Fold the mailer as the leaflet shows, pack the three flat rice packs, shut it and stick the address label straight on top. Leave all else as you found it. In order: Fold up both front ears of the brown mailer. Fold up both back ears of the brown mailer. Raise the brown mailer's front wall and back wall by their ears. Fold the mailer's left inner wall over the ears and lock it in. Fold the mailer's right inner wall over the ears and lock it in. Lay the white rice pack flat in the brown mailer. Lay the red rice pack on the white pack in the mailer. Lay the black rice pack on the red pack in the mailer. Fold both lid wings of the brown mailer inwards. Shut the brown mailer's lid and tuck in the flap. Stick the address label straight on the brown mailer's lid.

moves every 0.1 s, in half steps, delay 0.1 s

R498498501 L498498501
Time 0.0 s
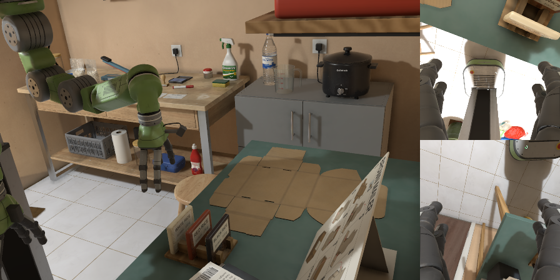C524 R393626406500600500516500599126t518426647i518574647m482574647r482426647e347589462 L456626487500600500484500401126t518574647i518426647m482426647r482574647e397578535

L499498503
hold
R498498504
hold
L497498502
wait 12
R504498502 L499498503500494500500t500499500i500501500m500501500r500499500
R526498499502500499500t500506500i500494500m500494500r500506500 L499498503500458500500t500494500i500506500m500506500r500494500
R551498496t500512500i500489500m500489500r500511500 L499498503500418500500t500488500i500512500m500512500r500488500
R566496501503500501500t500511500i500489500m500489500r500511500 L498500501500398500500t500489500i500512500m500512500r500488500
R569496508504500499500t500509499i500489499m500489499r500511499e536486475 L498500501500394500500t500491500i500511500m500511500r500489500
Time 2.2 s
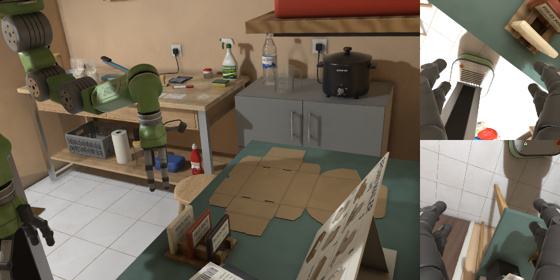C524 R400626406500600501516499599115t518435647i518565647m482565647r482435647e350588460 L456625487500600500521500402114t518565647i518435647m482435647r482565647e398579535

R566496518t500506500i500489500m500489500r500511500 L497500502500392500500t500494500i500511500m500511500r500489500
R561494526503500498500t500505500i500489500m500489500r500511500 L498498504500392500500t500495500i500511500m500511500r500489500
R557492536503500498500t500506500i500488500m500488500r500512500e525490495 L498498504500394500500t500495500i500511500m500511500r500489500
R552494544505500497500t500507500i500489498m500489498r500511498 L497498502500394500500t500493500i500511498m500511498r500489498
R550494548t500508500i500489494m500489494r500511494 L497498502500392500500t500492499i500511493m500511493r500489493
